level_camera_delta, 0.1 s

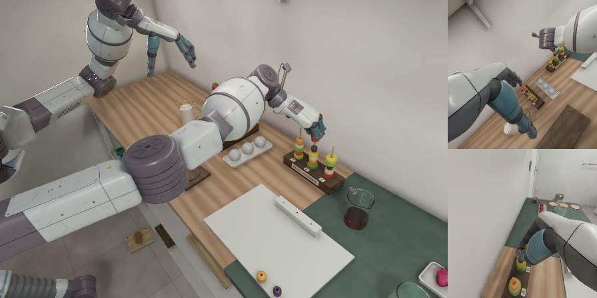R 238 573 808, 40 88 26, 55 0 -84, 0, tips 23 44 153, 24 74 155, 9 55 93. L -215 357 955, 0 100 0, -95 0 -32, 119, tips 22 14 152, 30 -130 154, 6 -130 154. Base. Camera 756, -7 60 80, 99 11 0

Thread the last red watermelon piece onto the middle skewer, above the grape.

R500522498500500501503t496497501i500501500m500500500 L502501500500500500500 B500500500
